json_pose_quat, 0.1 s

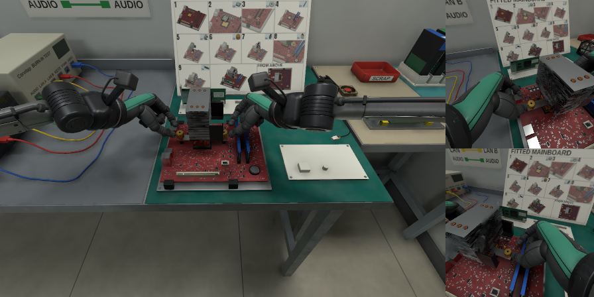R 595 -37 59, 9 57 -81, 99 -1 10, 10, tips 15 29 125, 15 64 125, 6 43 74, -10 41 66, -21 39 59. L 596 109 56, 6 -57 -82, -100 1 -8, 10, tips 15 -29 124, 15 -65 126, 6 -43 74, -10 -40 66, -21 -39 59. Base. Camera 190 -2 403, 70 -2 -72, -2 -100 1
{"right": {"position": [0.595, -0.037, 0.059], "rotation": [0.178, -0.665, -0.681, -0.248], "gripper": 0.010, "thumb": [0.015, 0.029, 0.125], "index": [0.015, 0.064, 0.125], "middle": [0.006, 0.043, 0.074], "ring": [-0.010, 0.041, 0.066], "little": [-0.021, 0.039, 0.059]}, "left": {"position": [0.596, 0.109, 0.056], "rotation": [0.184, 0.664, -0.685, 0.237], "gripper": 0.010, "thumb": [0.015, -0.029, 0.124], "index": [0.015, -0.065, 0.126], "middle": [0.006, -0.043, 0.074], "ring": [-0.010, -0.040, 0.066], "little": [-0.021, -0.039, 0.059]}, "base": [0.000, 0.000, 0.000]}

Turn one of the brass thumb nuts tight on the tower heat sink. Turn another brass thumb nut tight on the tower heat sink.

{"right": {"position": [0.594, -0.030, 0.059], "gripper": 0.009, "thumb": [0.016, 0.029, 0.125], "middle": [0.006, 0.043, 0.073]}, "left": {"position": [0.588, 0.109, 0.057], "thumb": [0.014, -0.030, 0.124], "index": [0.015, -0.064, 0.125], "middle": [0.006, -0.043, 0.073], "ring": [-0.010, -0.041, 0.065]}}
